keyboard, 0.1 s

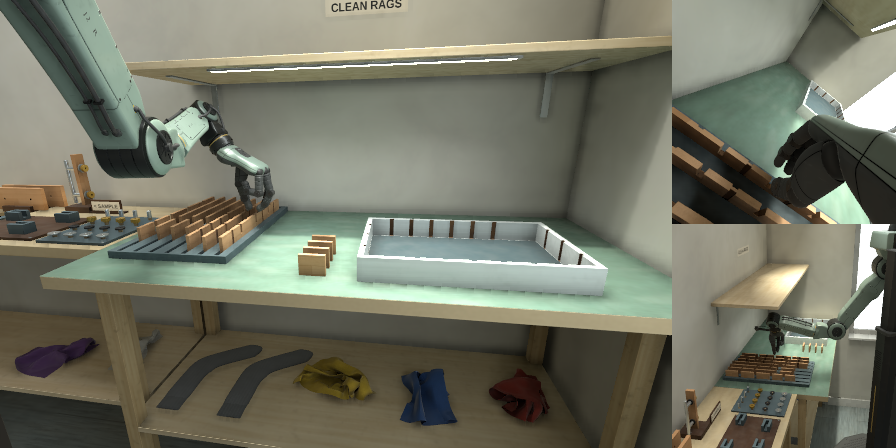R -228 213 938, 0 100 -1, 99 0 -16, 15, tips 19 39 149, 31 74 150, 8 74 150, -13 49 80. Base. Camera 295, 0 28 96, 100 2 0

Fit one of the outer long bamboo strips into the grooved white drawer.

> a1 f7
